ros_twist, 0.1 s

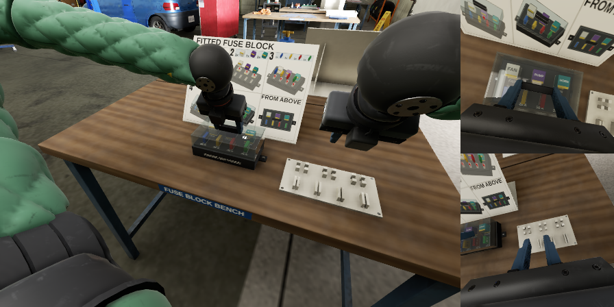R 519 46 181, 60 13 -79, 21 -98 0, 26. L 551 332 92, 44 10 -89, 22 -98 0, 59. Camera 131 51 407, 65 42 -63, 55 -84 0

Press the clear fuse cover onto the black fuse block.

right_twist: {linear: {x: -0.004, y: -0.001, z: 0.002}, angular: {x: 0.00, y: 0.00, z: 0.00}}
right_gripper: {position: 0.026}
left_twist: {linear: {x: -0.004, y: -0.001, z: 0.002}, angular: {x: 0.00, y: 0.00, z: 0.00}}
left_gripper: {position: 0.049}
